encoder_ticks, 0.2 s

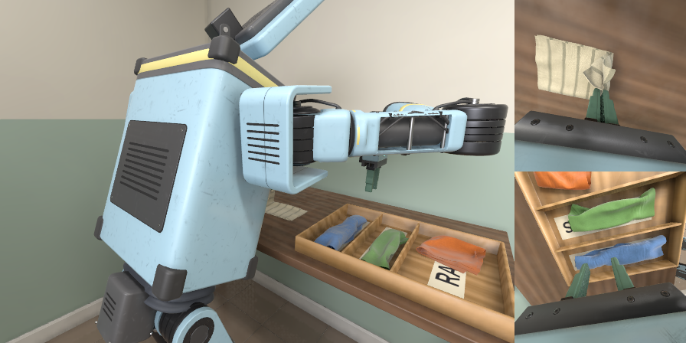R joints 113 52 -93 104 94 -90 -39, 479 -275 1020, -1 0 -100, -100 -1 1, 40. L joints 94 35 -82 102 79 -91 69, 470 143 933, -1 -1 -100, -4 100 -1, 3. Torso joints 469. Base. Camera -370 -511 1246, 74 64 -22, 66 -75 2
3339,2645,987,3233,3114,1023,1602,40,3114,2441,1110,3213,2943,1010,2835,3,469,0,0,2048

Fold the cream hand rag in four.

3339,2645,987,3232,3114,1023,1601,40,3121,2420,1112,3205,2944,999,2848,1,469,0,0,2048
